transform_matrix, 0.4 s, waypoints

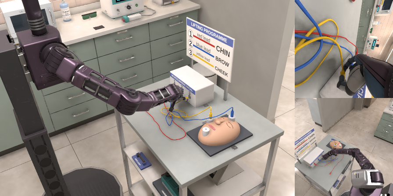R 623 -223 42, 78 -8 -62, -3 99 -16, 2, tips 16 28 91, 17 48 93, 6 38 53, -9 37 46, -18 35 43. Base. Camera -94 -1254 938, 36 74 -57, 87 -48 -8
matrix: -0.629 -0.026 0.777 0.623 -0.144 0.986 -0.083 -0.223 -0.764 -0.164 -0.624 0.042; gripper: 0.002; thumb: 0.016 0.028 0.091; index: 0.017 0.048 0.093; middle: 0.006 0.038 0.053; ring: -0.009 0.037 0.046; little: -0.018 0.035 0.043
base: 0.000 0.000 0.000

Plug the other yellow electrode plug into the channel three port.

matrix: -0.629 -0.027 0.777 0.625 -0.144 0.986 -0.083 -0.223 -0.764 -0.164 -0.624 0.042; gripper: 0.000; thumb: 0.016 0.038 0.086; index: 0.017 0.037 0.086; ring: -0.009 0.036 0.047; little: -0.018 0.034 0.044
